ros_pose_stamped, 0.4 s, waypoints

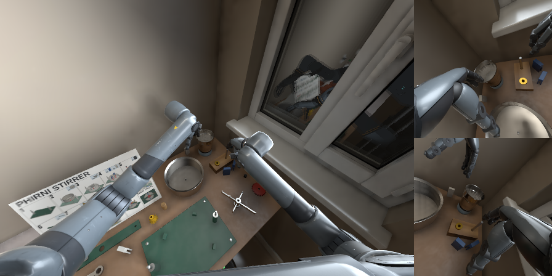R 531 -169 206, 0 1 -100, 98 18 1, 96, tips 17 -13 122, 29 106 123, 6 107 125, -18 107 121. L 615 35 241, -19 6 -98, -91 36 20, 96, tips 17 13 122, 29 -106 123, 6 -107 125, -18 -107 121. Base. Head -4 46. Camera 132 -6 755, 69 -5 -72, -7 -100 0
right_pose: {position: {x: 0.5313, y: -0.1692, z: 0.2058}, orientation: {x: -0.641, y: -0.767, z: -0.004, w: 0.001}}
right_gripper: {position: 0.0960}
right_thumb: {thumb_x: 0.0169, thumb_y: -0.0127, thumb_z: 0.1219}
right_index: {index_x: 0.0291, index_y: 0.1060, index_z: 0.1235}
right_middle: {middle_x: 0.0056, middle_y: 0.1070, middle_z: 0.1246}
right_ring: {ring_x: -0.0180, ring_y: 0.1068, ring_z: 0.1211}
left_pose: {position: {x: 0.6147, y: 0.0349, z: 0.2412}, orientation: {x: 0.560, y: -0.823, z: -0.079, w: 0.060}}
left_gripper: {position: 0.0960}
left_thumb: {thumb_x: 0.0169, thumb_y: 0.0127, thumb_z: 0.1220}
left_index: {index_x: 0.0291, index_y: -0.1060, index_z: 0.1235}
left_middle: {middle_x: 0.0056, middle_y: -0.1070, middle_z: 0.1246}
left_ring: {ring_x: -0.0180, ring_y: -0.1070, ring_z: 0.1210}
base: {forward: 0.0000, left: 0.0000, turn_left: 0.000}
head: {pan: -0.072, tilt: 0.802}

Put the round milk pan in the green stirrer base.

right_pose: {position: {x: 0.5307, y: -0.1686, z: 0.2061}, orientation: {x: -0.641, y: -0.768, z: -0.004, w: 0.000}}
left_pose: {position: {x: 0.6166, y: 0.0435, z: 0.2065}, orientation: {x: 0.560, y: -0.823, z: -0.079, w: 0.059}}
left_gripper: {position: 0.0839}
left_thumb: {thumb_x: 0.0170, thumb_y: 0.0014, thumb_z: 0.1240}
left_index: {index_x: 0.0280, index_y: -0.0946, index_z: 0.1246}
left_middle: {middle_x: 0.0056, middle_y: -0.0949, middle_z: 0.1246}
left_ring: {ring_x: -0.0170, ring_y: -0.0948, ring_z: 0.1210}
base: {forward: 0.0004, left: 0.0000, turn_left: 0.000}
head: {pan: -0.087, tilt: 0.792}
